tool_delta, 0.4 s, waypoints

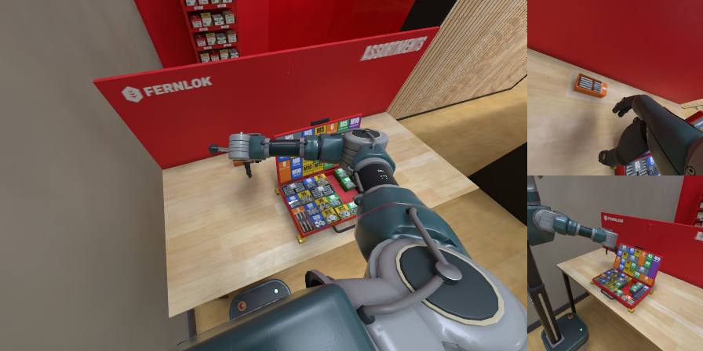R -47 579 446, 9 99 -9, 17 7 98, 74, tips 15 2 125, 24 91 125, 6 91 125, -10 40 66, -21 39 60. Base. Head -20 55. Camera 712, 0 82 57, 100 0 0

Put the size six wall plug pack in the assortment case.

R550596524493509466501t500500500i500500499m500500500r500500500l500500500 B500500500
